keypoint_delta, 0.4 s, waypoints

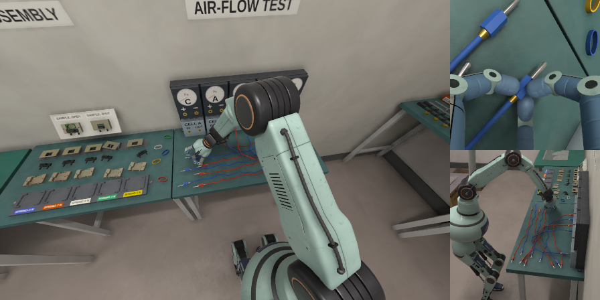R -174 669 438, -62 79 -1, -40 -31 86, 11, tips 0 -15 133, 9 6 132, -12 8 133. Base. Head -10 54. Camera 693, 0 81 59, 100 0 0

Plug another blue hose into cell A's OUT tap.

R500483498495497514505503496t500506496i497498498m507493494 E499499
